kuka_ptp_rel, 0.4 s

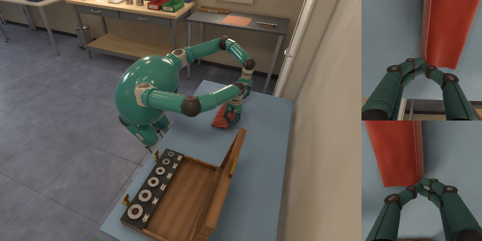R joints 132 52 -90 89 107 -84 65, 553 -76 57, -1 1 -100, 100 -3 -1, 0, tips 0 -7 146, 12 5 146, -12 1 145. L joints 126 69 -86 94 -76 87 -130, 561 204 57, 0 -1 -100, -100 2 0, 0, tips 0 5 145, 12 -3 146, -12 -4 146. Torso joints 322. Base. Camera 651 -1062 931, -29 68 -67, 92 39 0

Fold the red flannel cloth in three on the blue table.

R: PTP_REL {A1 0.05, A2 3.95, A3 -1.29, A4 15.18, A5 -1.73, A6 4.28, A7 10.58}
L: PTP_REL {A1 -1.82, A2 5.95, A3 -0.03, A4 14.59, A5 -1.65, A6 -3.23, A7 8.09}
